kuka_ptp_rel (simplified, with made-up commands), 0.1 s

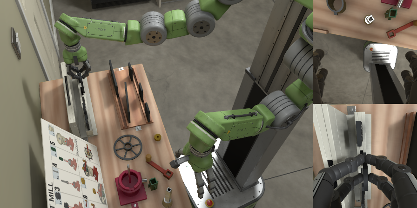R joints 22 29 35 37 136 125 -56, 597 -405 1002, 0 0 -100, -99 17 0, 0, tips 18 -7 146, 18 7 146, -18 11 146, -18 -9 146. L joints 3 -44 95 67 73 -163 160, 405 217 1085, 0 0 -100, 0 -100 0, 126, tips 18 74 147, 18 -74 147, -18 -74 147, -18 74 147. Torso joints 838. Base. Camera 711 542 2009, -27 -53 -80, -90 43 2

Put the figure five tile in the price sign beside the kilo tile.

R: PTP_REL {A1 -0.09, A2 2.89, A3 -2.37, A4 -2.01, A5 0.54, A6 -1.04, A7 0.46}
L: PTP_REL {A1 -0.01, A2 0.07, A3 -0.01, A4 -0.07, A5 -0.01, A6 0.00, A7 0.01}
